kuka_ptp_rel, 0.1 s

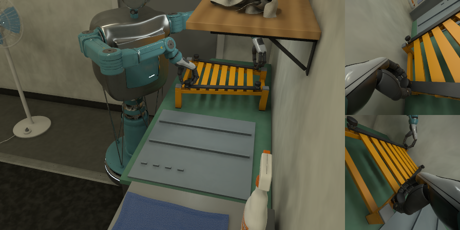R joints 105 11 -92 113 68 -61 46, 396 104 148, 0 -2 -100, 46 89 -1, 28, tips 16 26 125, 24 68 125, 6 68 125. L joints 108 96 -94 96 100 -59 -18, 457 534 150, -1 0 -100, -97 26 1, 28, tips 14 -26 124, 24 -69 125, 6 -68 125. Torso joints 234. Base. Camera 1431 -701 852, -68 47 -57, 57 82 -1

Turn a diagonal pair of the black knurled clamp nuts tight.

R: PTP_REL {A1 -1.33, A2 0.20, A3 1.12, A4 -3.20, A5 7.77, A6 1.34, A7 -15.45}
R: GRIP(30.0)
R: SET_index({index_x 0.0, index_y 0.8, index_z -0.9})
R: SET_middle({middle_x 0.0, middle_y -0.7, middle_z -1.0})
L: PTP_REL {A1 -1.29, A2 0.16, A3 1.06, A4 3.86, A5 -9.31, A6 -1.18, A7 15.49}
L: GRIP(30.2)
